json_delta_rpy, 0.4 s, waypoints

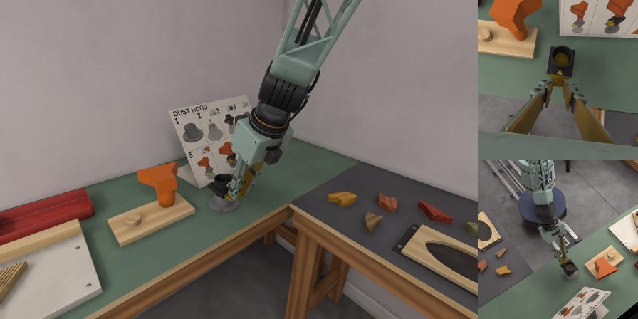R 858 -356 99, 40 0 -92, 0 -100 0, 27. Camera 396 31 487, 69 -58 -44, -64 -77 1

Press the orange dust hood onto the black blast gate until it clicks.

{"arm": {"position": {"x": -0.7, "y": 0.1, "z": 0.5}, "rotation": {"roll": -0.1, "pitch": 0.2, "yaw": 0.6}, "grip": 0.26}}
